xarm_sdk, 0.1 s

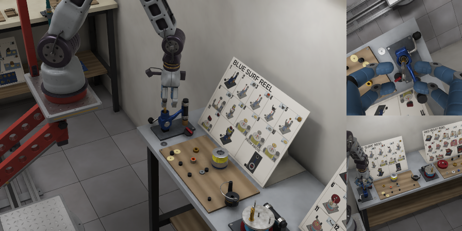R 564 -234 129, -6 4 -100, 43 90 1, 30, tips 18 -23 131, 18 23 131, -18 23 131, -18 -23 131. Base. Camera -119 -1538 1105, 39 72 -58, 88 -47 1
arm.set_servo_cartesian([564.1, -233.6, 129.3, 179.5, -4.0, 154.6])
arm.set_gripper_position(202)
arm.move_thumb(18.5, -23.0, 130.7)
arm.move_index(18.4, 23.0, 130.9)
arm.move_middle(-18.4, 22.6, 130.7)
arm.move_ring(-18.4, -23.0, 130.7)
base.move(0.0, 0.0, 0.0)

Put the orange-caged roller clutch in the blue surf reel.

arm.set_servo_cartesian([564.5, -234.9, 153.3, 179.5, -4.0, 154.6])
arm.set_gripper_position(219)
arm.move_thumb(18.5, -23.5, 130.7)
arm.move_index(18.4, 24.4, 130.9)
arm.move_middle(-18.4, 23.6, 130.8)
arm.move_ring(-18.4, -24.0, 130.7)
